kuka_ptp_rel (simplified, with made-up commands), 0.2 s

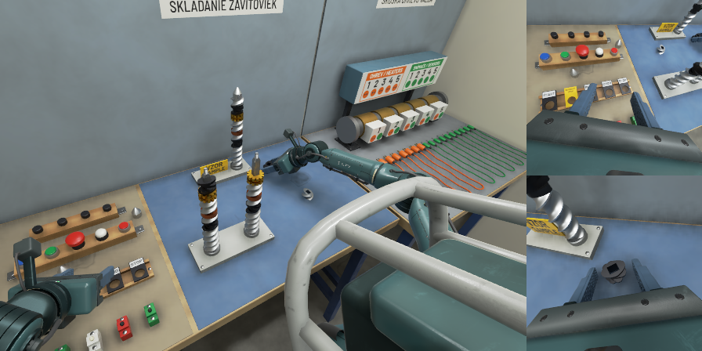R joints 91 40 -103 58 -68 33 -19, 729 -267 22, 67 35 -65, 47 -88 0, 62. L joints 135 88 -118 129 -96 56 24, 452 296 144, 70 -29 -66, -37 -93 1, 62. Torso joints 209. Base. Camera 61 175 651, 65 -41 -64, -48 -87 7

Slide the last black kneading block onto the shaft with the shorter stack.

R: PTP_REL {A1 -0.14, A2 -0.12, A3 0.08, A4 -0.22, A5 0.09, A6 -0.03, A7 -0.17}
